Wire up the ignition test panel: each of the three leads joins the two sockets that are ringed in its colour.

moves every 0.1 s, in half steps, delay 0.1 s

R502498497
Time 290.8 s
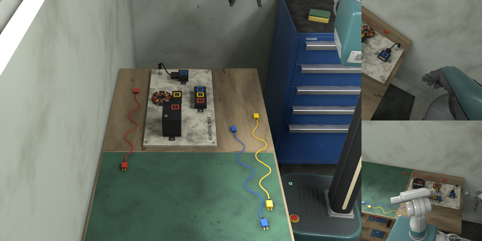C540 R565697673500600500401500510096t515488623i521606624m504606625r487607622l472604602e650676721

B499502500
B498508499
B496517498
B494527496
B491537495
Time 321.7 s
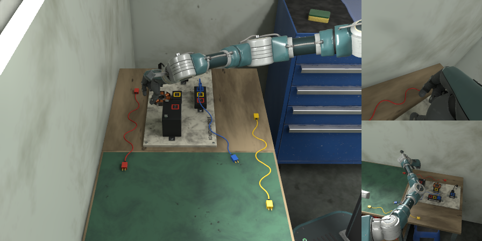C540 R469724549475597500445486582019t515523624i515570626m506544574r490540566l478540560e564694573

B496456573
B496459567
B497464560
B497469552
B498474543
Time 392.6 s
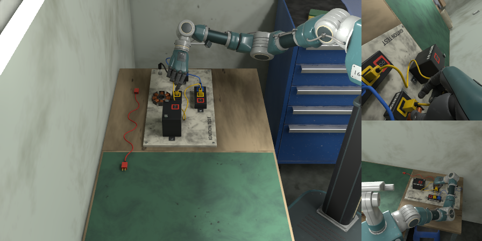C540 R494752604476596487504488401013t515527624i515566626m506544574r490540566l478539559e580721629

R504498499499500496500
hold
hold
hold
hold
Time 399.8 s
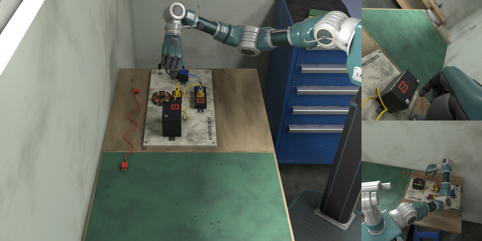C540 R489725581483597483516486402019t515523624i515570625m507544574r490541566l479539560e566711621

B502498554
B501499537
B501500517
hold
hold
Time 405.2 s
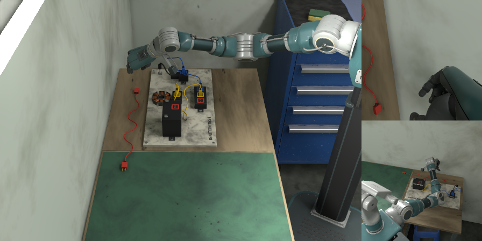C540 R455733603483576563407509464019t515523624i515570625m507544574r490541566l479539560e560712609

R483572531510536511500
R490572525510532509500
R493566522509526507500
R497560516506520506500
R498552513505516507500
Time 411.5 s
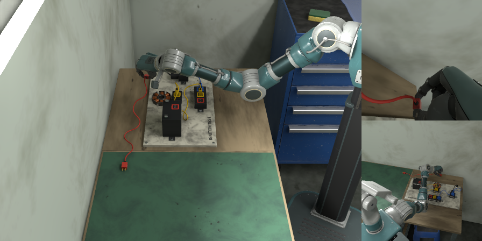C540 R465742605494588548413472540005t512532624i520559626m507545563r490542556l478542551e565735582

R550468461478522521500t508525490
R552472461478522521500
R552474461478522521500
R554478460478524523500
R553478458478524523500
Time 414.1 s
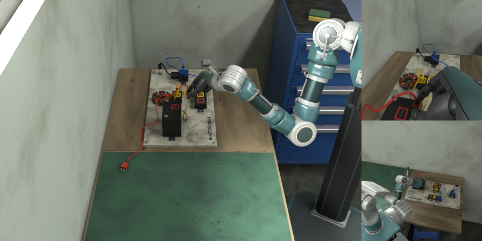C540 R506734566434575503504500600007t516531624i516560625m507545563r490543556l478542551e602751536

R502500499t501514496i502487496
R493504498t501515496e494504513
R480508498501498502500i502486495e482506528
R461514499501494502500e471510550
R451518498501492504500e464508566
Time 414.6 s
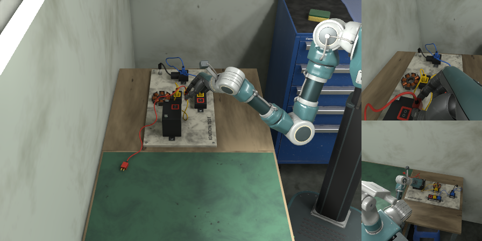C540 R504734566433574503504500600006t515531624i516560626m507545563r490543556l478542551e601752538

R455522499e469506568
R470522498501496502500t502518494i503483494e478506559
R487518498t502516495i503485495e488504544
R497512499t501514495i502486495e494504532
hold
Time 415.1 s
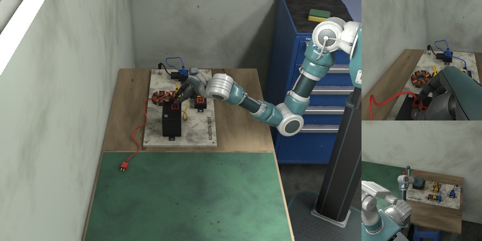C540 R494740566432573501500499600006t515531624i516560626m507545563r490543556l478542551e595753553

Ri502485495
hold
R503498501
hold
hold
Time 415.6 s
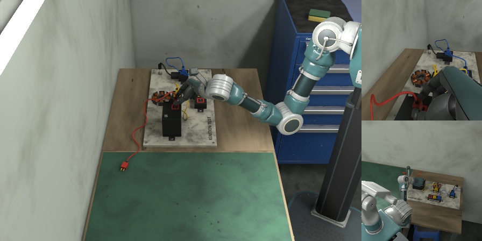C540 R494741566432573501500499600006t514531624i516560626m507545563r490543556l478542551e595754555

hold
hold
R500498500
hold
R503498501
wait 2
R503500501502504499500
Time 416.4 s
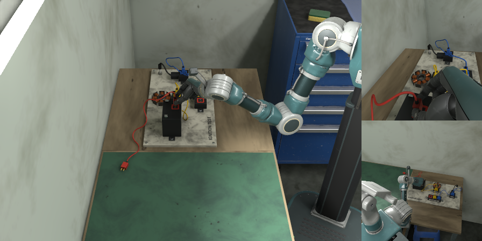C540 R494741566432573501500499600006t514531624i516560626m507545563r490543556l478542551e594753555

R503502501502508499500
R502504499
R504506499503504501500
R504506501
R504510501504500501500
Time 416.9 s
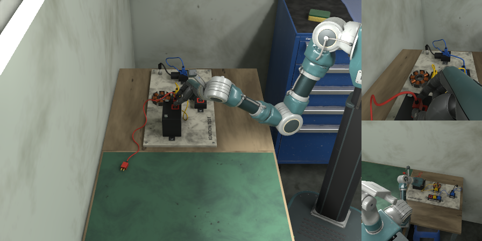C540 R494742566432573504504498600006t515531624i516560626m507545563r490543556l478542551e594753554

R502512499504498501500t501517495i503482494e502504516
R501516497506498500500t501520494i503479492e500504525
R499516498t501523492i504477490e497502529
R499518498503500497500t501526490i505474488e496500525
Rt502528488i506471486
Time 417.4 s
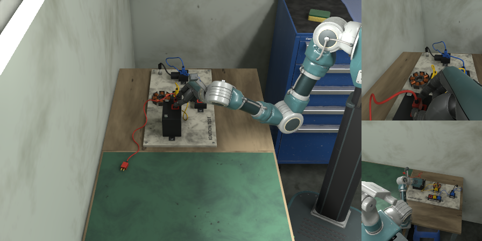C540 R495743565431572507504493600006t516532624i515559626m507545563r490543556l478542551e595754558

R502514499501500497500t502530487i506471485
hold
Rt501529488i506470485
hold
R500510500499498498500t500515495i503484494
R500508500495498498500t500501500i500499500
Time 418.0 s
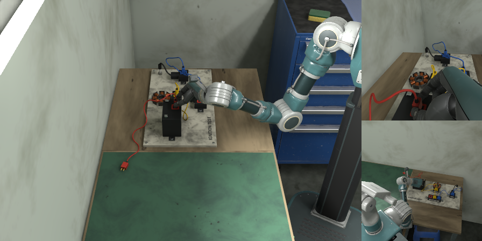C540 R495743565431572508504492600005t517532624i516559625m507545563r490543556l478542551e594754560

R500504500491498499500t500499500i500501500
R500500500489496500500t499499500i499501500
R502494499492496501500t500498500i500501500
R504494501t500497500i500502500
R504492501499502498500i500503499
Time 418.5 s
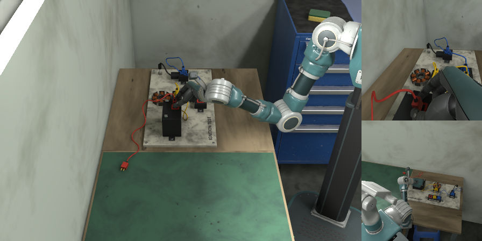C540 R494744565431572502501499600009t517530624i516562626m507545563r490543556l478542551e595754559

R500486500502504495500
R496480501505504490500t499500500i499502500m500500502r500498502l500499501
R496476501506506481500t499500500m500499506r500498506l500498505
R496478501507506472500r500500505l500499504e450474460
R496482501508506468500t499500500m500497506r500499503l500499503e453470445
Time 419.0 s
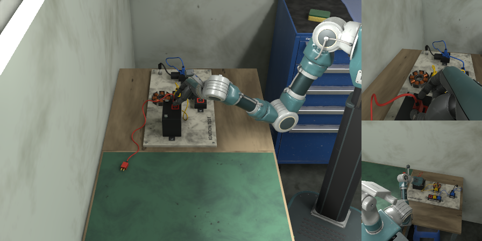C540 R494740565437577505504496600013t516528624i515566626m507545565r490541558l478540552e589752557

R496488501507504466500m499498504r500500502l500500502e458468441
R498490501507504466500m499499504r500500502e457464445
R498492501506504464500r500500502l501500502e459462449
R496494501506504464500r500500502e460460453
R496494501506504468500m500501502r500500502l501500502e465462461
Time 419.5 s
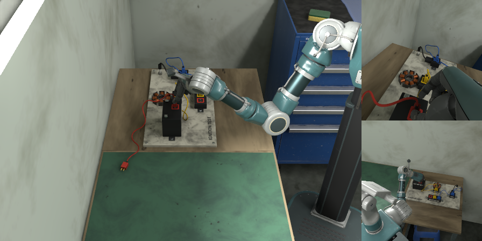C540 R493738565463592512505489599012t515527624i515566626m506542572r490541563l478540557e578744543

R499496503505502477500r500500502e473470471
R501496502502502487500l500500502
R503498501m500501501r500499501
R503498501501500497500l500499501
hold
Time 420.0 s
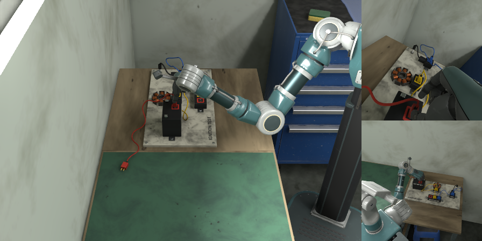C540 R493737565480597515505486599012t515527624i515566626m506543574r490541565l479540559e573737537

hold
R501500496t500502501i501496500e502496489
R500500494501498502500t500504501i501494500e504496482
R502500493t500505500i501494500e504496486
Rt500506500i500494500e501498496
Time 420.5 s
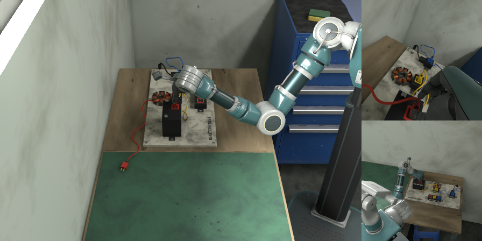C540 R492738565481597515504485599009t515529625i516563626m506544574r490540566l479539560e573737535

R503500501t500503499i500497499
Rt500507498i501493498m500500498r500500499l500501499e502496487
R503504501t500501500i500499500m500499500r500500501l501500500e506494481
R504504501t500504499i501496499m500500499r500501500l500500499e508494480
R505506502t500507498i501492498m500500497r500501498l500500498e507496485
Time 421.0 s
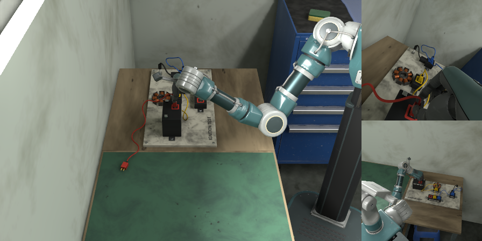C540 R492738564480597515503485599000t516536624i516556625m506544573r490540565l479539559e574736532

R505510502t500509497i501489496m500500497r500500497l501500497e507498485
R505512502m500500497r500500497
R505514502m500500497r500500497l501501497
Rt499508498i501492497m500500497r500500497
Rt499507498i501493497m500500497r500500497l500500498
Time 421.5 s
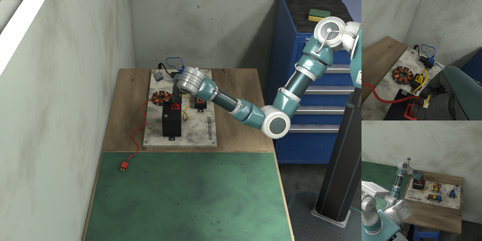C540 R493738564479597515503485599000t517537623i516554625m506544570r490540562l479539556e575735529

Ri501493498m500500497r500500497l500500498
Rt499506498i501494498m500500497l500500498
Ri501493498m500500497r500501497l500501498
Ri501494498
R503514503t499505499i501495498m500501498r499501499l500501499
R503518503m500501499r499502500
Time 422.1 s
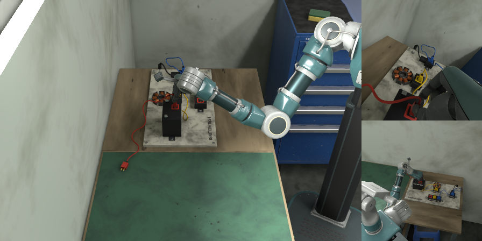C540 R493738564479597515503485599000t517537623i516554625m506544564r491541557l479541552e575735529

R504522505m500501500r499501500
R504528505i501494498m500500501
R502534506t499507498i501493498
R502538506t499508498i501492497m500500499r500501499
R502536506i501491497l500501499
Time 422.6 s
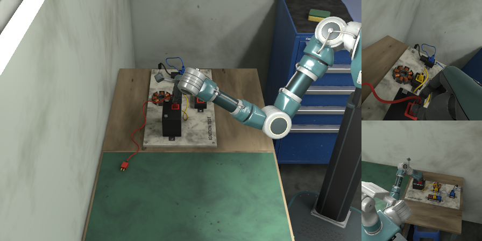C540 R493740564479597515503485599000t517538623i517555625m506545564r490542557l478541552e576736529

R502534506t499506498i501491497
Ri501491497
R500530506501500496500t498504499i501492497
R500522506t498505499i501491497
R500512506t499507498i502489496
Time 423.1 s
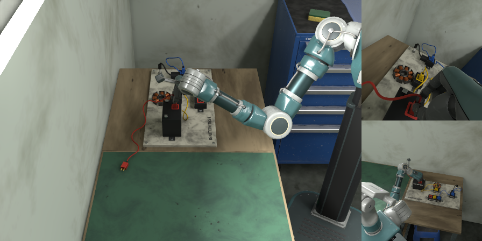C540 R493740564478597515503486599000t517539623i516556625m506545563r490543556l478542551e576736529

R502506506
R502502506t499508498i502489496
hold
Rr500500499
Rt499508498i501492497
Rt499506499i501494498
Rt499505499
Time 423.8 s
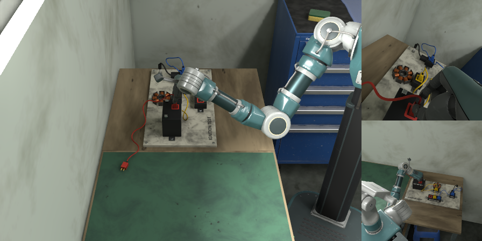C540 R493739565480597515503486599000t517537624i516555625m506545563r490543556l478542551e576736529

R503500503t499501499i500499499m500500502r500499502l500499501
R503496501t498493500i499508500m500498504r500498506l501498505
R503490501t498487500i498514500m500499509l501499506
R504482501t499487501i499515501m500499505l501498507
R506468498500498500500m500500503r500500502
R502460495498494501500t500497500i500503500m500500502r500500502
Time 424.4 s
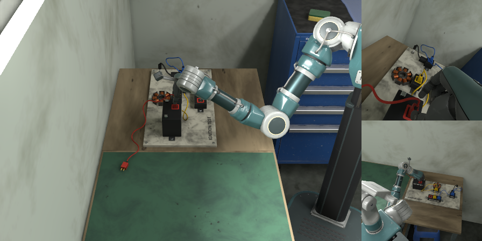C540 R493737565480597515503485599016t515525624i515568625m507543571r490541562l479540558e575735529

R497462491497488503500r500500502
R492472488496480506500m500500502r500500502l500500501
R485484482492472507500m500500502r500500502
R479494478490466508500
R472500474489464506500r500500502
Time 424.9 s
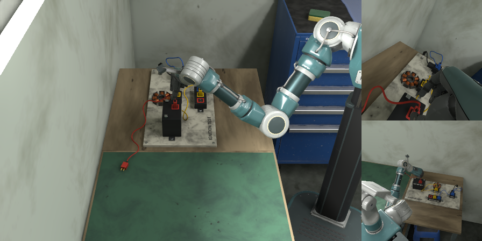C540 R491730562476597509490489599018t515524624i515570625m507543573r490541564l478539560e574734527

R467504471490466508500
R462504469490466508500
R460508463490466508500
R456510460490464508500
R454514459490464508500
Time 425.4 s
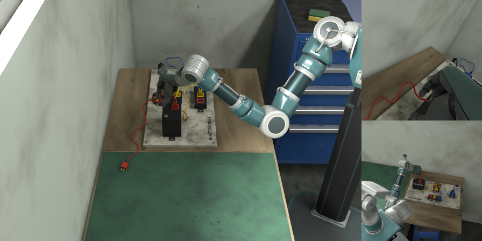C540 R480732552470595490458497591018t515524624i515570625m507543574r490541566l478539560e574734527

R452516460490466508500
R452520460490466508500
R453524457490466508500
R454528459490464508500
R456532460490464508500
